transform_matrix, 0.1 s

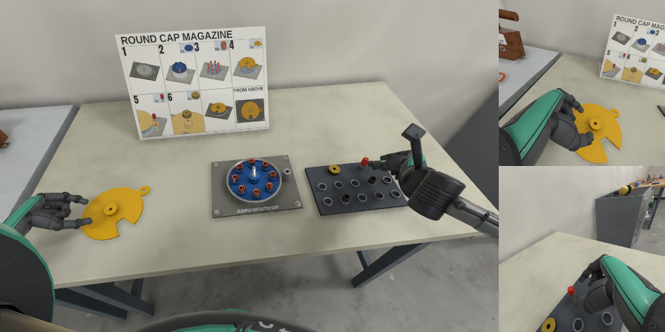R 537 -207 83, 55 45 -71, 64 -77 0, 15, tips 15 26 124, 15 67 126, 6 44 74, -10 40 66, -22 39 60. L 254 453 55, 50 -51 -70, -71 -71 1, 27, tips 15 -18 125, 15 -76 126, 6 -43 74, -10 -40 66, -21 -39 60. Base. Head 13 49. Camera 93 18 532, 61 15 -78, 23 -97 -1
right matrix: 0.543 0.638 0.546 0.537 0.452 -0.770 0.450 -0.207 0.708 0.003 -0.707 0.083; gripper: 0.015; thumb: 0.015 0.026 0.124; index: 0.015 0.067 0.126; middle: 0.006 0.044 0.074; ring: -0.010 0.040 0.066; little: -0.022 0.039 0.060
left matrix: 0.502 -0.708 0.497 0.254 -0.494 -0.706 -0.507 0.453 0.710 0.008 -0.704 0.055; gripper: 0.027; thumb: 0.015 -0.018 0.125; index: 0.015 -0.076 0.126; middle: 0.006 -0.043 0.074; ring: -0.010 -0.040 0.066; little: -0.021 -0.039 0.060
base: 0.000 0.000 0.000
head: 0.235 0.848

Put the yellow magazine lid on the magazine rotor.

right matrix: 0.543 0.638 0.546 0.537 0.452 -0.770 0.450 -0.207 0.708 0.002 -0.707 0.083; gripper: 0.014; thumb: 0.016 0.025 0.124; middle: 0.006 0.043 0.074; little: -0.021 0.039 0.059
left matrix: 0.503 -0.707 0.498 0.271 -0.493 -0.707 -0.506 0.440 0.710 0.009 -0.704 0.034; middle: 0.007 -0.043 0.074; little: -0.021 -0.040 0.060
